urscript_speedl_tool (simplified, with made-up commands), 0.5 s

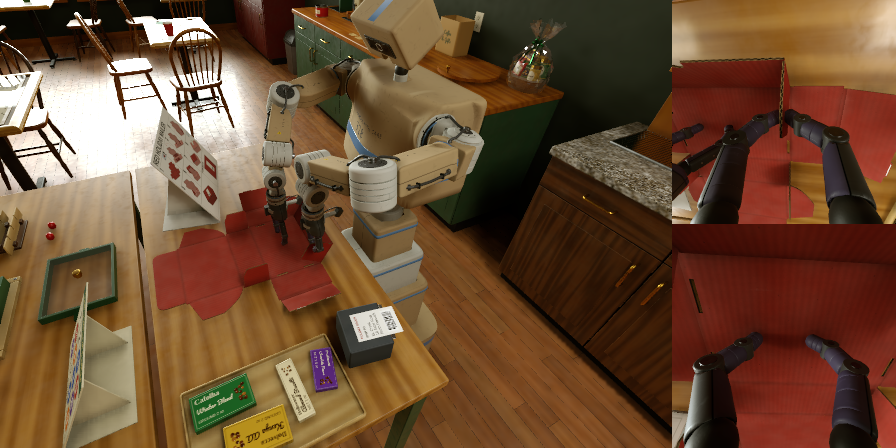R -168 806 856, 0 100 -1, 43 0 -90, 49, tips 0 -32 146, 0 33 147. L -48 745 742, 0 99 14, 43 12 -89, 0, tips 0 7 145, 0 -7 146. Base. Camera 825, 1 66 75, 100 -2 0

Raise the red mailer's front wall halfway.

right: speedl(in_tool([0.000, 0.000, 0.000, 0.00, 0.00, 0.00]), a=5)
right: rq_move(141)
right: set_thumb([0.000, -0.002, 0.000])
right: set_index([0.000, 0.000, 0.000])
left: speedl(in_tool([-0.061, 0.005, 0.036, 0.00, 0.04, 0.00]), a=5)
left: rq_move(255)
left: set_thumb([0.000, 0.000, 0.000])
left: set_index([0.000, 0.000, 0.000])
set_base([0.000, 0.000, 0.000])
